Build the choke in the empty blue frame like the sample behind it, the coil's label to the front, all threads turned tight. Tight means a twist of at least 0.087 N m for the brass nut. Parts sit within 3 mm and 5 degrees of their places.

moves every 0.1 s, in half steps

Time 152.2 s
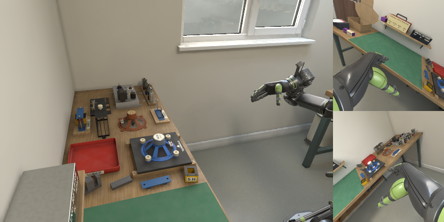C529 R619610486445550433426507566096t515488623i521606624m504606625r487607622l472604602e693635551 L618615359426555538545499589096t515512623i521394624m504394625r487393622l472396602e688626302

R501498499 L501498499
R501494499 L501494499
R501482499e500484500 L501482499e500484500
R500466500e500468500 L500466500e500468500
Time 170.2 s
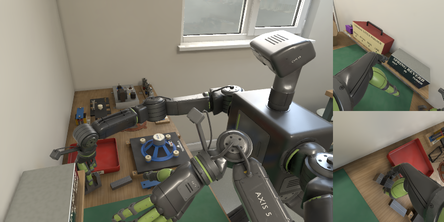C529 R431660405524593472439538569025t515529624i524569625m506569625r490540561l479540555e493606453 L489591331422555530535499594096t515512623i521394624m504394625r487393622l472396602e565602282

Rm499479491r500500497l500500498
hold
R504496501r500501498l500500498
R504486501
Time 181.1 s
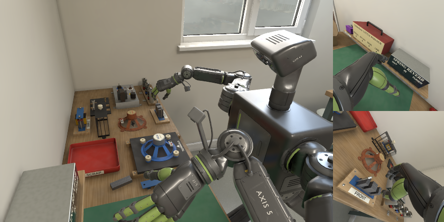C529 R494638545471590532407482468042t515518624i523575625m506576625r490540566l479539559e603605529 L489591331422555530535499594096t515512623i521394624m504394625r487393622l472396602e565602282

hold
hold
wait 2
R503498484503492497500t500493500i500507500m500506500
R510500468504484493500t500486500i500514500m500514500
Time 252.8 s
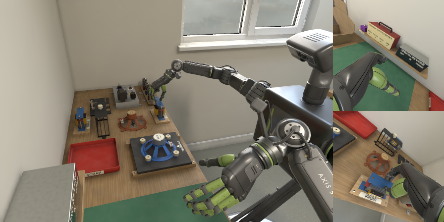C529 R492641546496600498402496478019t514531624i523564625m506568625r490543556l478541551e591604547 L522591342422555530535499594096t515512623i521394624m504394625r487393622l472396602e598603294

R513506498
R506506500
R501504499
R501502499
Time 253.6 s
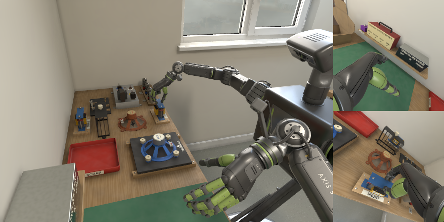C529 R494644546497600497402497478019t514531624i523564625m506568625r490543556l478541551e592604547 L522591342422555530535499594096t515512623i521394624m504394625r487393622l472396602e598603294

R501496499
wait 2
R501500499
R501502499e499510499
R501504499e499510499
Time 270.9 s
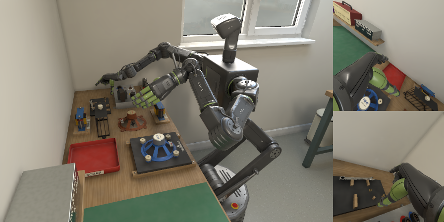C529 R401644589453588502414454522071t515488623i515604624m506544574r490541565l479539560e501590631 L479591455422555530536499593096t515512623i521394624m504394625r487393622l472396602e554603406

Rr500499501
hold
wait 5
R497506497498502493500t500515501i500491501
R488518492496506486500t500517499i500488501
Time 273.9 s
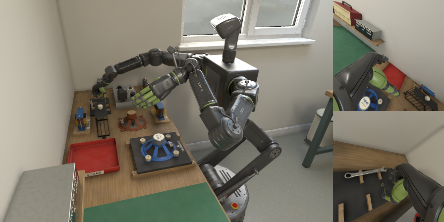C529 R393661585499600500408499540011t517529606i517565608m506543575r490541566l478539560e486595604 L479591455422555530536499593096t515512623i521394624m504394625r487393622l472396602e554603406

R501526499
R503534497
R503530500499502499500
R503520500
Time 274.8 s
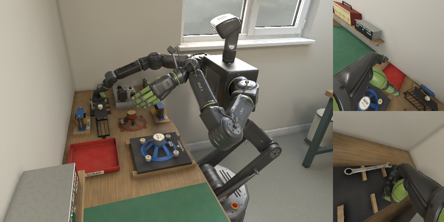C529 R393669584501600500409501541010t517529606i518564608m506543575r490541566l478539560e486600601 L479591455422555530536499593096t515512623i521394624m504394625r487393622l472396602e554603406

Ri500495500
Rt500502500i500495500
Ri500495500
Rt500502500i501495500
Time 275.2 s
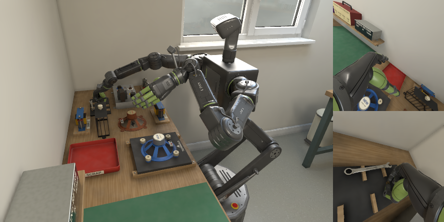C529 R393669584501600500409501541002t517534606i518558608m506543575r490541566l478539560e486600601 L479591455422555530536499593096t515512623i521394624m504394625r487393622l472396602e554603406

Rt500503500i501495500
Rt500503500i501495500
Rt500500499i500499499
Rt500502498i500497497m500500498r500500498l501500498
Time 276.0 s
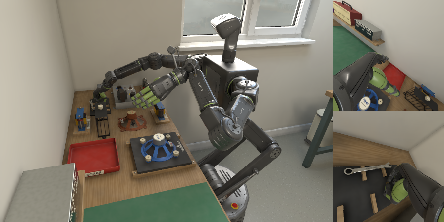C529 R393669584501600500409501541000t518535606i519555608m506543571r490541563l479539557e486600601 L479591455422555530536499593096t515512623i521394624m504394625r487393622l472396602e554603406

Rt500504498m500500497
R503496500m500500497r500500497l500501498
R503490500
R501480501m500500497r500501498l500501498e500486500
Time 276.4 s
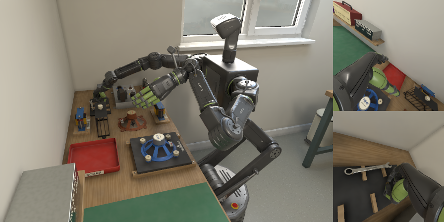C529 R394669584501600500409501541000t517534606i519555608m506543567r490540559l479540554e486600601 L479591455422555530536499593096t515512623i521394624m504394625r487393622l472396602e554603406

R501466501500500503500e503474506
R504452501502500515500
R507442501502500534500m500501499r499501499l500501499
R513446501501500547500
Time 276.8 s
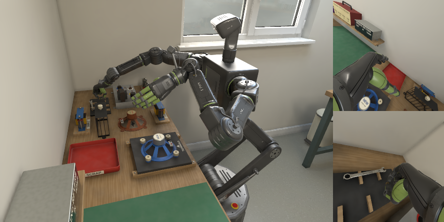C529 R393660585488599501410488541000t517534606i519555608m506544565r490541558l478541553e488592608 L479591455422555530536499593096t515512623i521394624m504394625r487393622l472396602e554603406

R513450501500500551500
R510460498498500547500
R506470497499500534500
R503480497501500520500
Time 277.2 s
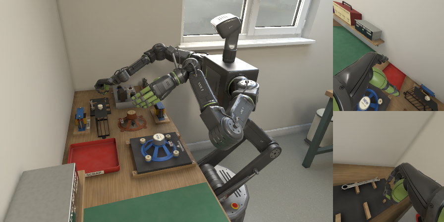C529 R394651584458591501417462541000t517534606i519555608m506544565r490542558l478541552e493590618 L479591455422555530536499593096t515512623i521394624m504394625r487393622l472396602e554603406

R501490499500500508500
hold
hold
R506486500504494498500
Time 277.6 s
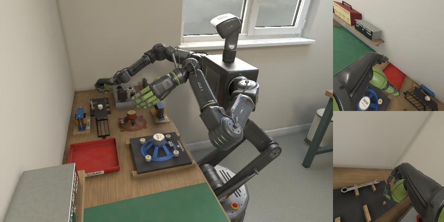C529 R394649584453588501420457541000t517534606i519555608m506544565r490542558l478541552e493591619 L479591455422555530536499593096t515512623i521394624m504394625r487393622l472396602e554603406

R510474498508486497500
R522458490513472495500
R537446480518460495500e532476542
R559444470522450496500
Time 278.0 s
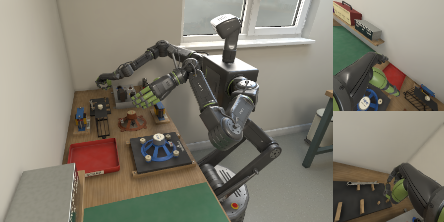C529 R400640581456590501411456515000t517534606i519555608m506544565r490542558l478541552e497586625 L479591455422555530536499593096t515512623i521394624m504394625r487393622l472396602e554603406

R579450461525442496500e550488561
R590456455526438502500
R595464451524436503500
R600474450524436503500
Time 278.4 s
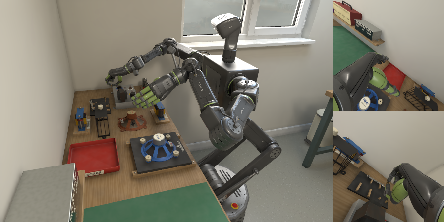C529 R419632572455589498416457466000t517534606i519555608m506544565r490542558l478541552e509584638 L479591455422555530536499593096t515512623i521394624m504394625r487393622l472396602e554603406

R602476447523436502500e544502538
R606482445523436502500e540508533
R606484445521438500500e531502523
R606488445523438499500e520498513
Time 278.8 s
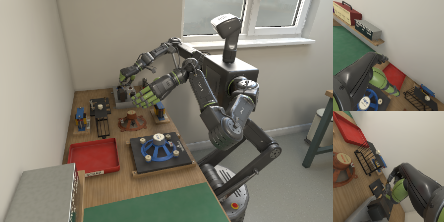C529 R442628560456589493443466425000t517534606i519555608m506544565r490542558l478541552e517585645 L479591455422555530536499593096t515512623i521394624m504394625r487393622l472396602e554603406

R608494444522436496500e510500507
R605496444522436493500e500494500
R604500445522436490500e488486489
R601506448522436488500e478480480
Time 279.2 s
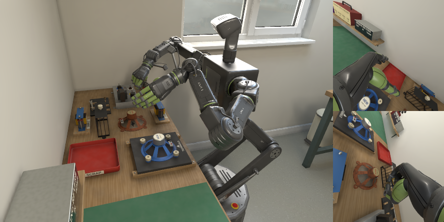C529 R462628550463592489478480404000t517534606i519555608m506544565r490542558l478541552e518583645 L479591455422555530536499593096t515512623i521394624m504394625r487393622l472396602e554603406

R595508449523436486500e466474469
R591514450523438483500e455474457
R587520452522440479500e446478446
R580526456522440476500e440484435
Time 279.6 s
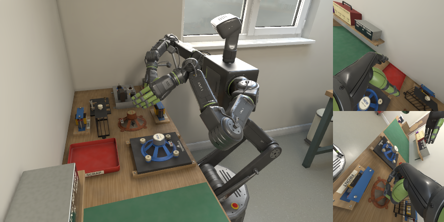C529 R484632538480598493528498404000t517534606i519555608m506544565r490542558l478541552e509578636 L479591455422555530536499593096t515512623i521394624m504394625r487393622l472396602e554603406

R569532460520442475500
R555540469516446477500
R541542478512452481500
R525536487506466487500
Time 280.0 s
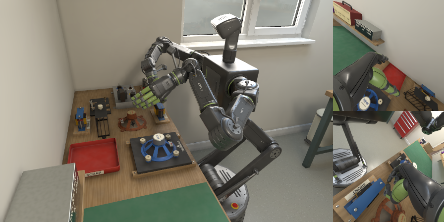C529 R495641532497600500562502422000t517534606i519555608m506544565r490542558l478541552e497580622 L479591455422555530536499593096t515512623i521394624m504394625r487393622l472396602e554603406

R511526494501480493500
R506514500500490497500
hold
hold
R500498500
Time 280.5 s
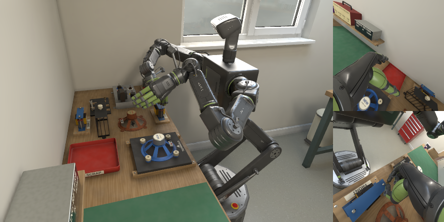C529 R496644532499600500567500426000t517534606i519555608m506544565r490542558l478541552e494582619 L479591455422555530536499593096t515512623i521394624m504394625r487393622l472396602e554603406

hold
R503504503500502500500
R504508504e501496501
R504512504501502501500
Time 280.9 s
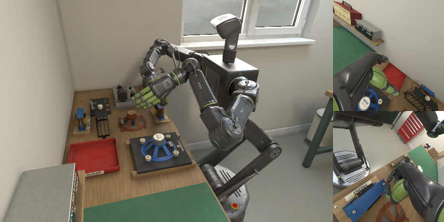C529 R496645532500600500567500425000t517534606i519555608m506544565r490542558l478541552e494582619 L479591455422555530536499593096t515512623i521394624m504394625r487393622l472396602e554603406

R503514503501502501500
R504510501
R503506503
hold
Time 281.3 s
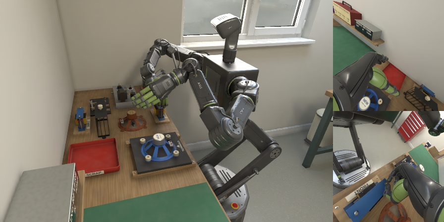C529 R497647532499600501566501425000t517534606i519554608m506544565r490542558l478541552e494582619 L479591455422555530536499593096t515512623i521394624m504394625r487393622l472396602e554603406

hold
Rt500502499i500498498
Rt501500500i500499500
Rt500498500i500502500
Rt500495501i500504500
Rt500492502i499511500m500500502r500500502l500500502
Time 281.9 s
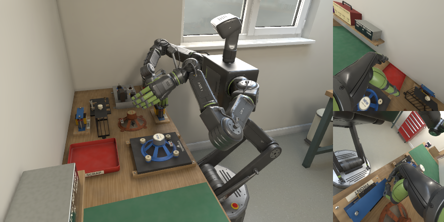C529 R497648532499600501566501425003t517532607i519556608m506544565r490542558l478541552e494583619 L479591455422555530536499593096t515512623i521394624m504394625r487393622l472396602e554603406

Rt500497500i499509500m500499505r500500503l500499504
Rm500500506r500499504
Rm500500506r500500504l501498505
R500492500m500500504r500500502l501499503
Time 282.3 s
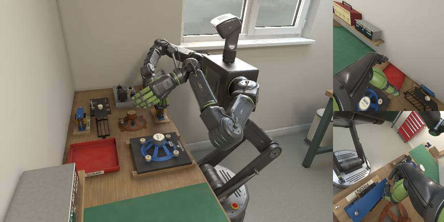C529 R497648532499600501566501425011t517529607i518565608m506544571r490541562l478540556e494583619 L479591455422555530536499593096t515512623i521394624m504394625r487393622l472396602e554603406

R501482501m500500503r500500502l501499503
R504472501493500507500r500500502
R506468503484500521500m500500501
R507470504476500529500r500499501
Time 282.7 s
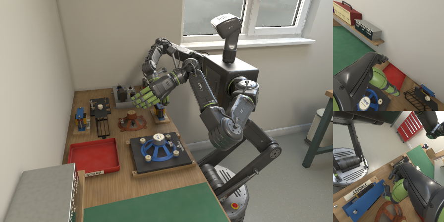C529 R497643532492600495566501425010t517529607i518565608m506544574r490541565l479539559e497581623 L479591455422555530536499593096t515512623i521394624m504394625r487393622l472396602e554603406

R507474504473500535500r500499501
R506480505477500531500e535498542
R504486504484500521500
R503494500491500510500i500499500r500500501
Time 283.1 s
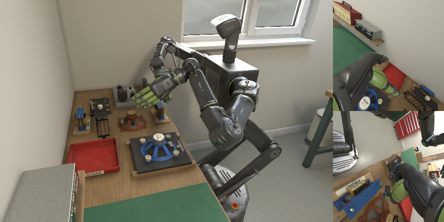C529 R497638533472594480565503424010t517529607i518565608m506544574r490540565l479539559e504581632 L479591455422555530536499593096t515512623i521394624m504394625r487393622l472396602e554603406

R501496499496500504500
hold
R501498501
hold
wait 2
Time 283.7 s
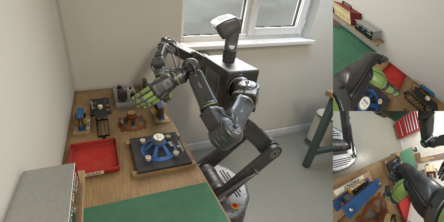C529 R497638532469592477565503424010t517529607i518564608m506544574r490540566l479539560e505581633 L479591455422555530536499593096t515512623i521394624m504394625r487393622l472396602e554603406

Rt501497504i499504505
Rt501487514i497517515
Rt501475517i497532516
Rt499466512i499534508
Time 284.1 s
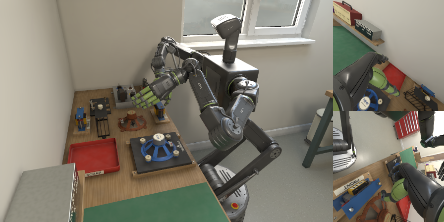C529 R497638532469592477565503424041t518511623i514590625m506544574r490540566l479539560e505581633 L479591455422555530536499593096t515512623i521394624m504394625r487393622l472396602e554603406

Rt498473504
Rt497485499i501510498
Rt498494498
hold
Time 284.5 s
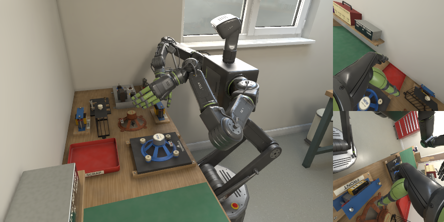C529 R497638532469592477565503424070t516489623i515606623m506544574r490540566l479539560e505581633 L479591455422555530536499593096t515512623i521394624m504394625r487393622l472396602e554603406

hold
hold
Rt500499500
hold
hold
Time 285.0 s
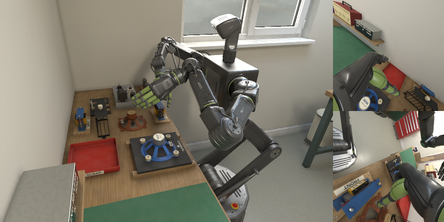C529 R497638532469592477565503424073t515487623i515606623m506544574r490540566l479539560e505581633 L479591455422555530536499593096t515512623i521394624m504394625r487393622l472396602e554603406

hold
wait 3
R500486503497506497500t500505501i500492502
R495470506497516494500t500512501i500481502
R475456518492532490500t500512501
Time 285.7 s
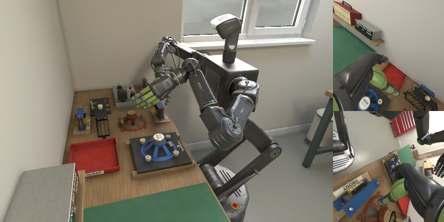C529 R496634533470593478559500419057t516496624i515592626m506544574r490540566l479539560e506581634 L479591455422555530536499593096t515512623i521394624m504394625r487393622l472396602e554603406

R455448532489548488500t500513500i500487500
R433450547488560489500t499513500i499488500
R415460558487566494500t499513500i499488500e553508546
R404472567487568499500t500513500i500488500
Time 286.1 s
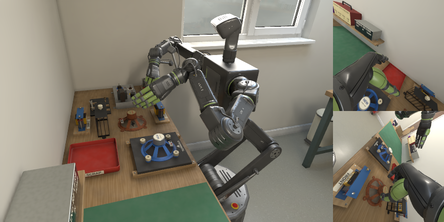C529 R482625543469593482523489403037t515510624i515579625m506544574r490540566l479539560e516583644 L479591455422555530536499593096t515512623i521394624m504394625r487393622l472396602e554603406

R401480570489566503500t500511500i500488500
R401490570487566505500t500510500i500489500
R399496570486566506500t500509500i500494500
R399502570485562505500t500510500i500496500
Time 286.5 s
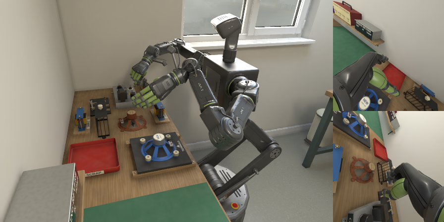C529 R459623559460591490474479406018t515522624i515566626m506544574r490540566l479539560e524588649 L479591455422555530536499593096t515512623i521394624m504394625r487393622l472396602e554603406

R399506570483562501500t501506499i501490498m500500499r500500499l500500499
R400514569482562499500t500503500i500499500m500500501r500499500l500501500
R397518569481562497500t501508498i501492498m500500499r500500499e484496491
R397524569481560491500t500501501i500504501m500500501r500500501l500500501e471490482
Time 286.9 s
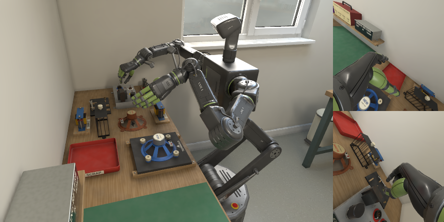C529 R434626576460591497431467436005t516532623i516559624m507544574r490540566l479540559e523589649 L479591455422555530536499593096t515512623i521394624m504394625r487393622l472396602e554603406

R398528567479560484500e460484472
R401538564480562477500i499505501e449482461
R404542561485562472500t500499500
R411554557489560468500
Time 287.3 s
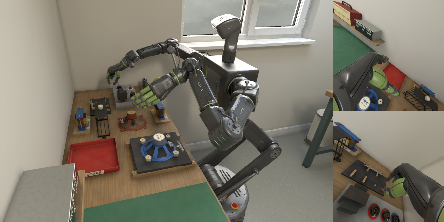C529 R413636591477597498405477479009t515529625i515564625m507544575r490540566l478539560e512586641 L479591455422555530536499593096t515512623i521394624m504394625r487393622l472396602e554603406

R420564549491558465500
R438574536496554469500
R456576525499546475500
R478562512502532486500
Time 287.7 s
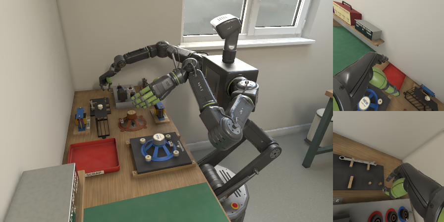C529 R402650599497600498401497513009t515529624i515564625m507544575r490540566l478539560e497587625 L479591455423555530536499593096t515512623i521394624m504394625r487393622l472396602e554603406

R493540502503518494500
R501520499501508499500
hold
hold
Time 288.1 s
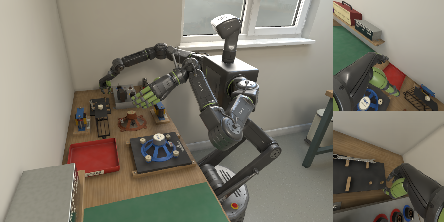C529 R401655599500600499402500522009t515529624i515564625m507544575r490540566l478539560e495590622 L479591455422555530536499593096t515512623i521394624m504394625r487393622l472396602e554603406

hold
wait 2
R499504499
R494512500501500499500
R489526501
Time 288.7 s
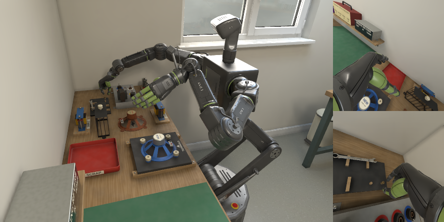C529 R400657599500600500402500522009t515529624i515564625m507544575r490540566l478539560e494591620 L479591455422555530536499593096t515512623i521394624m504394625r487393622l472396602e554603406

R486534501e485518475
R492530500
R497518500
R500508500
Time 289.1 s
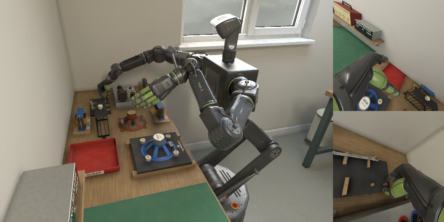C529 R397664599501600500402501522009t515529624i515564625m507544575r490540566l478539560e492594617 L479591455422555530536499593096t515512623i521394624m504394625r487393622l472396602e554603406

hold
hold
Rt500506500i501495500
hold
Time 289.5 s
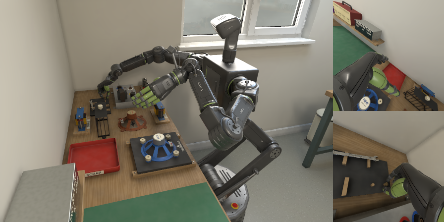C529 R397664599500600500402500522008t515530624i515563626m507544575r490540566l478539560e492594617 L479591455422555530536499593096t515512623i521394624m504394625r487393622l472396602e554603406

Ri501495500
Rt500505500i501495500
Rt500505500i500495500
Rt500501500i500498500
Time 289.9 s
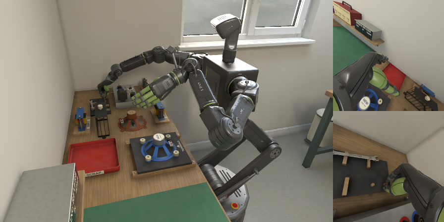C529 R397664599500600500402500522000t515536625i516558626m506544575r490540566l478539560e492594617 L479591455422555530536499593096t515512623i521394624m504394625r487393622l472396602e554603406

Rt500505498i500495498m500500498r500500498l501500499
R503498500i501494497m500500497r500500497l501500497
Rt500508498i501492498m500500497
Rt501508498m500500497r500500497l500500497
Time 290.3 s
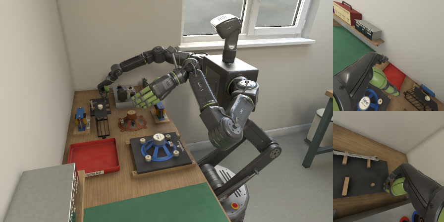C529 R397664599500600500402500522000t515536625i516557626m507544572r490540564l479539557e492594617 L479591455422555530536499593096t515512623i521394624m504394625r487393622l472396602e554603406

Rm500500497r500500497
Rm500500497r500500497l500500498
hold
Rm500500497r500501498l500501498
R503492500
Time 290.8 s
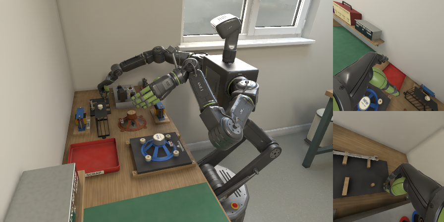C529 R397664599500600500402500522000t515536625i516557626m507544568r490540561l479539555e492594617 L479591455422555530536499593096t515512623i521394624m504394625r487393622l472396602e554603406

R503484500
R503470500500500503500
R503458500502500507500
R506446500504500525500
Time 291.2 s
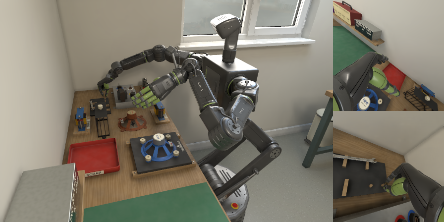C529 R397659600498600501402498522000t515536625i516557626m507544566r490541559l478540554e493592619 L479591455422555530536499593096t515512623i521394624m504394625r487393622l472396602e554603406

R511444499505500542500e538484559
R513446498505500551500
R510452498505500551500
R507462495502498540500
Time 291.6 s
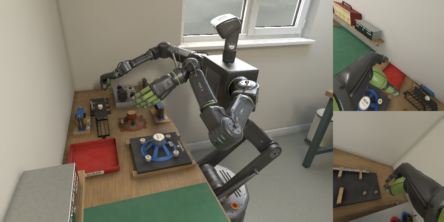C529 R398647600464593505409464521000t515536625i516557626m507544566r490541559l478540554e501590631 L479591455422555530536499593096t515512623i521394624m504394625r487393622l472396602e554603406

R504476496501498525500
R501488499502500513500
hold
hold
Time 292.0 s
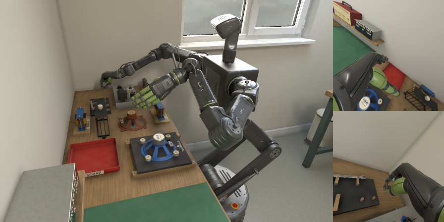C529 R398644599453588505414453520000t515536625i516557626m507544566r490541559l478540554e503592633 L479591455422555530536499593096t515512623i521394624m504394625r487393622l472396602e554603406

hold
B496500500
B484500501
B468500501
B454500502
